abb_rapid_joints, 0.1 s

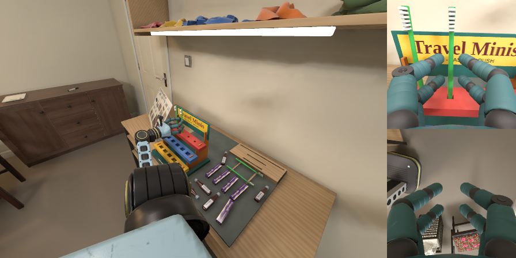R joints 21 115 -20 97 113 -89 72, 364 -526 316, 1 -2 -100, 28 -96 2, 24, tips 19 -20 131, 19 20 131, -19 20 131, -19 -20 131. L joints -9 20 92 88 91 -69 20, 235 735 236, 93 37 0, 37 -93 1, 19, tips 19 17 131, 19 -18 131, -19 -18 131, -19 18 131. Torso joints 708. Base. Head 70 34. Camera 82 84 647, 28 78 -56, 94 -34 0
T_ROB_R: MoveAbsJ [20.5,115.1,-19.6,97.1,112.7,-89.0,72.4], vmax, fine, tool0;
T_ROB_R: g_MoveTo 23.9;
T_ROB_R: Set_thumb [18.7,-20.0,130.7];
T_ROB_R: Set_index [18.6,20.1,131.2];
T_ROB_R: Set_middle [-18.6,19.9,130.9];
T_ROB_R: Set_ring [-18.6,-20.3,130.6];
T_ROB_L: MoveAbsJ [-8.6,19.9,92.5,87.6,91.1,-69.4,19.8], vmax, fine, tool0;
T_ROB_L: g_MoveTo 19.3;
T_ROB_L: Set_thumb [18.7,17.5,131.1];
T_ROB_L: Set_index [18.6,-18.0,130.9];
T_ROB_L: Set_middle [-18.6,-17.9,130.8];
T_ROB_L: Set_ring [-18.6,18.3,131.1];
Set_torso [708.0];
Set_base [0.0,0.0,0.0];
Set_head [70.2,34.1];

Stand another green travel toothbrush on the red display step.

T_ROB_R: MoveAbsJ [20.4,115.1,-19.5,97.1,112.7,-89.0,72.4], vmax, fine, tool0;
T_ROB_R: g_MoveTo 24.1;
T_ROB_R: Set_index [18.6,20.2,131.1];
T_ROB_R: Set_ring [-18.6,-20.9,130.6];
T_ROB_L: MoveAbsJ [-12.5,16.9,93.2,93.2,91.6,-74.0,23.3], vmax, fine, tool0;
T_ROB_L: Set_thumb [18.7,17.4,131.2];
T_ROB_L: Set_index [18.6,-17.9,131.0];
T_ROB_L: Set_middle [-18.6,-18.3,130.9];
T_ROB_L: Set_ring [-18.6,18.7,131.0];
